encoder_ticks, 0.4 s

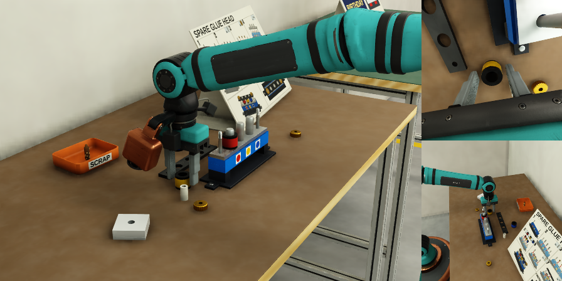R joints 16 -1 108 0 72 -92, 615 -156 26, 0 0 -100, -97 24 0, 48. Camera 205 878 573, 29 -87 -39, -95 -31 -1
2227,2039,3281,2048,2870,1001,48

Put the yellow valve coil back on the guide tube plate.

2228,2039,3283,2049,2868,999,8
